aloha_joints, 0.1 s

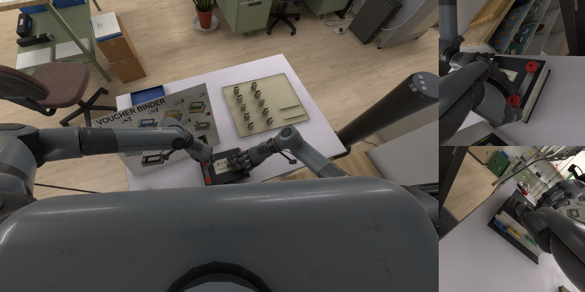R joints -1 34 -30 68 -87 69 58, 323 -156 726, -2 24 -97, -25 94 24, 28, tips 58 103 74, 33 143 97, 6 153 102, -22 145 97. L joints 43 50 -88 109 81 -38 -55, 330 55 784, -1 2 -100, 38 92 2, 23, tips 17 -28 124, 25 -68 125, 6 -67 125, -13 -40 66. Torso joints 770. Base. Head -4 68. Camera 105 -3 1500, 38 -3 -93, -7 -100 0
[0.742, 0.876, -1.543, 1.910, 1.407, -0.666, -0.962, 0.24, 0.017, -0.028, 0.124, 0.025, -0.068, 0.125, 0.006, -0.067, 0.125, -0.013, -0.040, 0.066, -0.025, 0.599, -0.520, 1.195, -1.527, 1.203, 1.010, 0.29, 0.058, 0.103, 0.074, 0.033, 0.143, 0.097, 0.006, 0.153, 0.102, -0.022, 0.145, 0.097, 0.770, 0.000, 0.000, 0.000, -0.066, 1.186]

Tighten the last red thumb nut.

[0.665, 0.921, -1.530, 1.964, 1.191, -0.560, -0.676, 0.18, 0.017, -0.032, 0.123, 0.026, -0.066, 0.124, 0.006, -0.063, 0.125, -0.013, -0.040, 0.066, -0.018, 0.607, -0.541, 1.203, -1.584, 1.162, 1.055, 0.14, 0.058, 0.104, 0.074, 0.033, 0.142, 0.096, 0.004, 0.128, 0.121, -0.022, 0.145, 0.097, 0.770, 0.000, 0.000, 0.000, -0.067, 1.185]
